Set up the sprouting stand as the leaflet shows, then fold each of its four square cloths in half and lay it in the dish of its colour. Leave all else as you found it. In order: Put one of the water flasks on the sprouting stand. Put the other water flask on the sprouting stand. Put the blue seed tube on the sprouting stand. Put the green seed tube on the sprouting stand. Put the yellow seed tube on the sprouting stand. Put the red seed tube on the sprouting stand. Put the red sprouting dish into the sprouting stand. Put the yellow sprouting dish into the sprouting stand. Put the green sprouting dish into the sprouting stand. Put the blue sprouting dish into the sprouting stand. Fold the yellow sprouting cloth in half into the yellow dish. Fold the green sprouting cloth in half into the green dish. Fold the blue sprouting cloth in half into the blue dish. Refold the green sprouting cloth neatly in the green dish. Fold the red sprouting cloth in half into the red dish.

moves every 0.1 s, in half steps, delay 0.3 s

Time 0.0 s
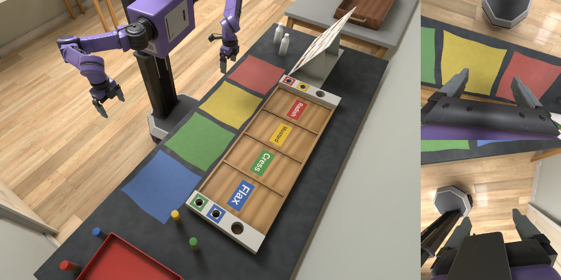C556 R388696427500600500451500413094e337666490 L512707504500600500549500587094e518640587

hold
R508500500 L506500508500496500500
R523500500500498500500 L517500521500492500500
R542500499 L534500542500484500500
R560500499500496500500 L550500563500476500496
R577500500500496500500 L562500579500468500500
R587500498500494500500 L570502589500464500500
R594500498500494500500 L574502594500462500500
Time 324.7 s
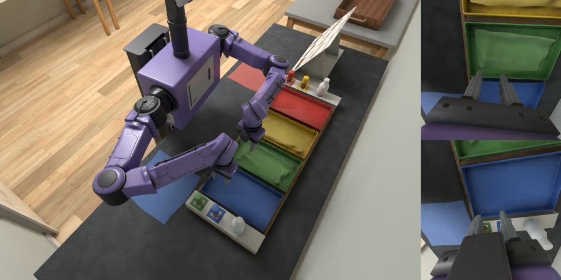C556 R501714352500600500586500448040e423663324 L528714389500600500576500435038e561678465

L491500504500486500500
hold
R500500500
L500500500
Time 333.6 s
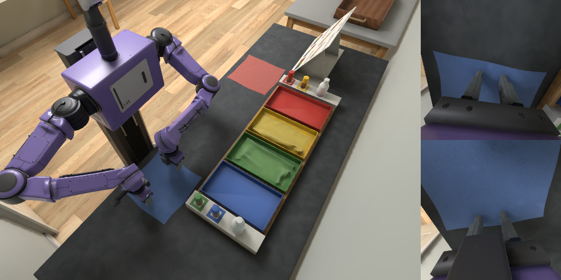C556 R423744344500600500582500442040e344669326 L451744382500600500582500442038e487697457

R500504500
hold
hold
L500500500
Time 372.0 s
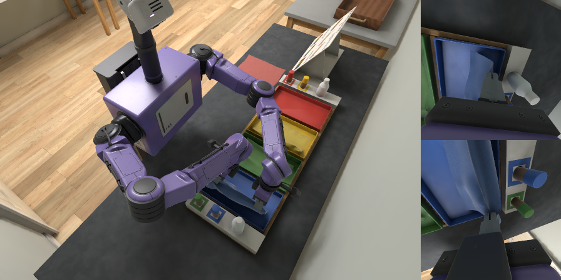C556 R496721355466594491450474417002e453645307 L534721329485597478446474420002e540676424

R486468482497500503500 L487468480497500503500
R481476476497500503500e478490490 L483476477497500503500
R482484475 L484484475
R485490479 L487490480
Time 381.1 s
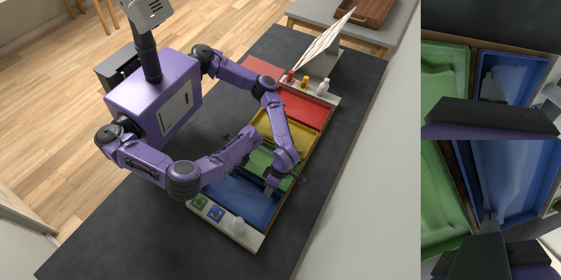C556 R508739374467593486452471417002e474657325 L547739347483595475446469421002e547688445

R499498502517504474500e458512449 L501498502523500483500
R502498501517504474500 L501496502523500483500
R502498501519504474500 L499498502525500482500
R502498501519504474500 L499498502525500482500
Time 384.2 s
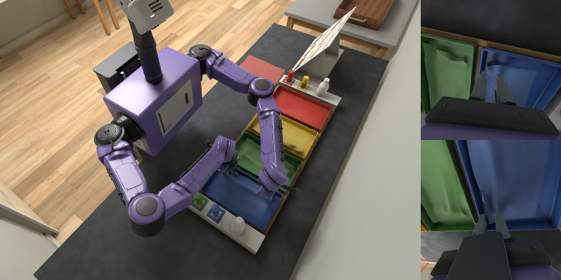C556 R508734374510598514443517419023e451660302 L547734347509599514446517418022e539671423

R484482483494544509500 L490482477489458503500
R486490484496546507500 L491490479493454502500
R488494484499548504500e490478499 L491492481496452501500e491514485
R488496484499548504500e488484497 L492496483498450499500
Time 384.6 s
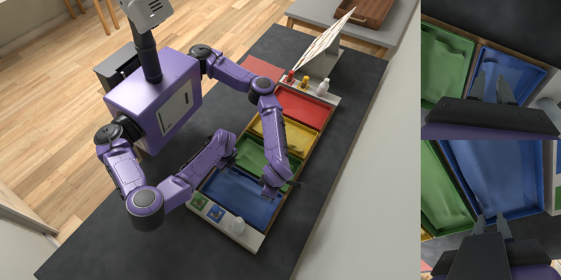C556 R505728371505600505429508430027e452652304 L546728343503600506461507408027e540670424

R488498484499548502500e486486496 L490498483498450499500
R488498484499548502500e488484499 L491500481498450499500
R486500484499548502500e486482498 L491500481496452499500
R488500482499550504500e488484499 L489500480496452499500
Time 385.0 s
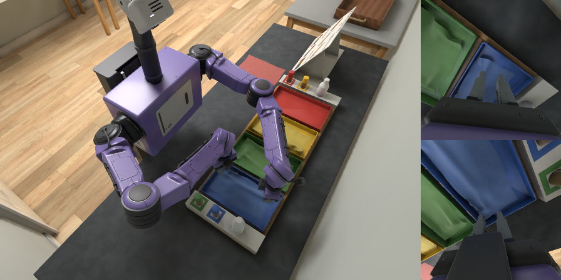C556 R503726368503600502413504451027e450648304 L545726340501600504486504401027e538672422

R486500482499550504500e487480501 L491500481496452499500
R486500484499548504500e488468505 L491500481498452499500
R486500484499548502500e489456511 L491500481498450499500
R488500484499548502500e491448518 L490502483498450499500
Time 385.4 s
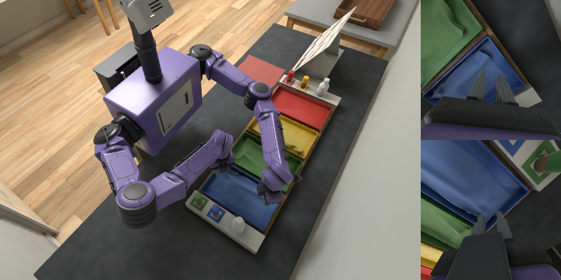C556 R501726366503600501403503477027e448645304 L543726337500600502514502401027e536673419

R488502484499548502500e493438527 L490504483496450499500
R486506484499548504500e494416546 L488506482496452499500
R485510479499548502500e496402563 L487510480498452499500
R484516475499550502500e500398579 L483518477500452500500
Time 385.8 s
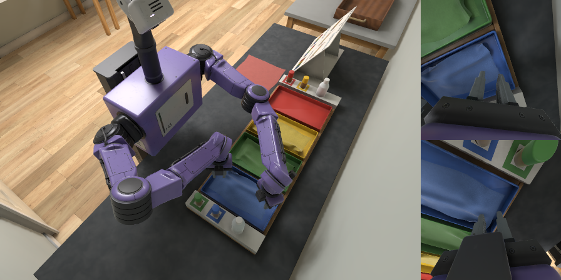C556 R499726363501600500400501504027e446639305 L541726334500600501541501409027e534674417

R485520471500548500500e502410579 L479522476500452500500
R487522472500544500500e505430574 L481524478498456499500
R488522474500538500500e508448564 L482522481498462499500
R491516479498530499500e508466548 L487518486498470499500
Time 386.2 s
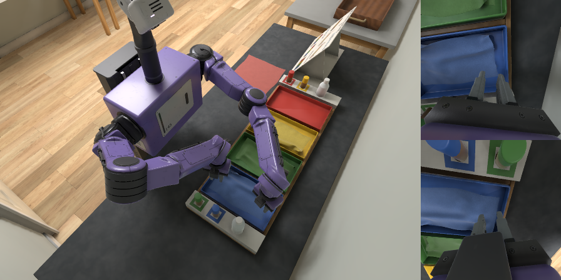C556 R497728360500600500405500531027e445625314 L539728331500600500564500423027e531676414

R494512484498522499500e505478535 L490514489500480500500
Re503488519 L495506495500488500500
L499504498
hold
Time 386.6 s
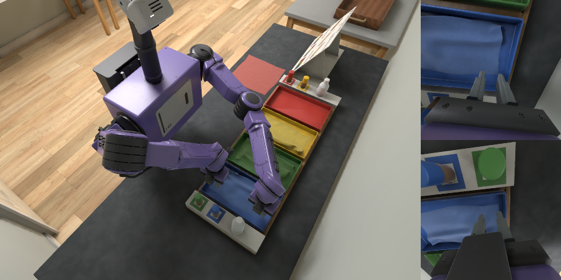C556 R495732356500600500414500552027e447615325 L537732327500600500580500440027e527678411

hold
hold
hold
hold
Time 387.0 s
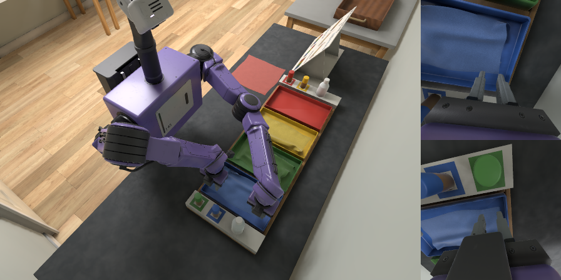C556 R494732354500600500417500556027e447614327 L536733327500600500583500444027e525679410

R499504502 L500502500
R499508502e510498511 L498508499
R502516501e516498519 L498514501
R502520501e519498522 L498518501
R502524499e521500522 L497522503
R502524499502500501500e523502521 L499524502
R502526499e523504521 L498526501
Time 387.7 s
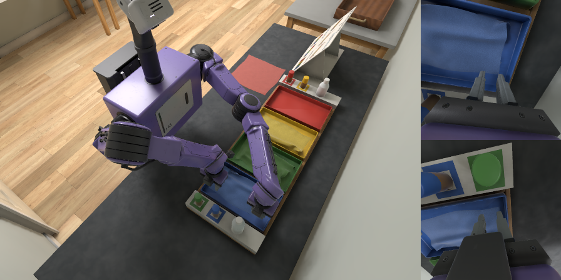C556 R494733355500600500417500556027e448614328 L536734327500600500583500444027e525679410

R500526500e523504523 L499526502
R500526500e523504523 L498524499
R500522500e521502522 L500520500
R500516500e517502521 L500516500
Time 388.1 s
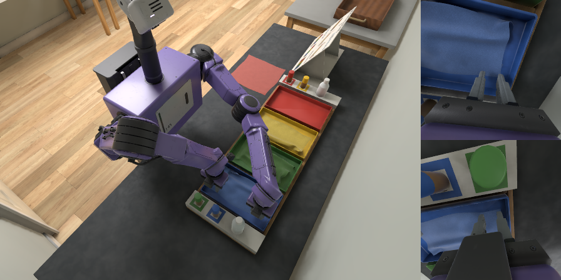C556 R495737354500600500417500556027e452614332 L536737327500600500583500444027e525681410

R500512500 L500512500
hold
hold
hold
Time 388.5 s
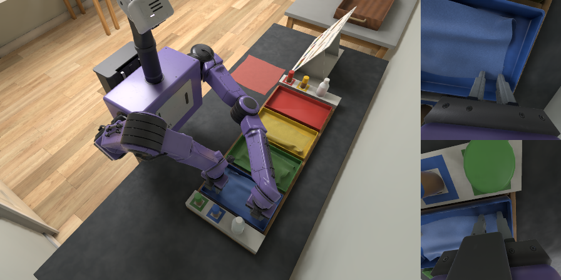C556 R495741354499600500417499556027e455615335 L535741327500600500583500444027e524683410

hold
L500502500
R500502500 L500504500
R500504500 L500508500
L500508500
L500510500
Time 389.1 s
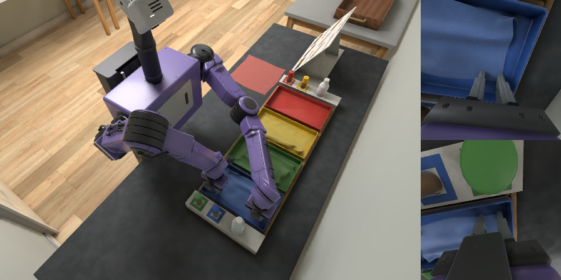C556 R495742354500600500417499556027e456615336 L535742327500600500583500444027e524683410

R500504500
L500508500
hold
L500506500
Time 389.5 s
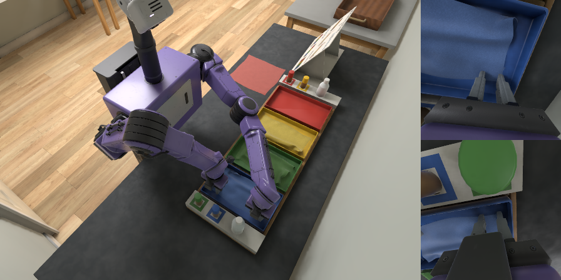C556 R495742354500600500417500556027e456615336 L535742327501600500583499444027e524683410

R500506500
hold
R500504500500500500497 L502508501499500502497
hold
L502506501
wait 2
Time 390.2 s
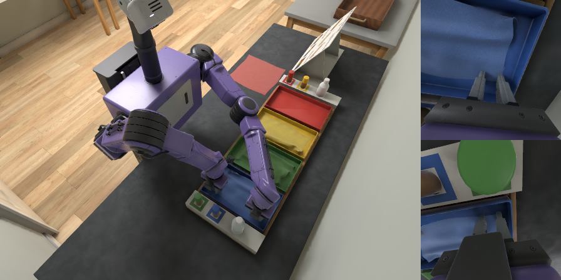C556 R495742355500600500417500556024e456615336 L535742327500600500583500444027e524683410

L502508501
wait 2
R501506498500500500495 L502506501500500500495
hold
L502508501
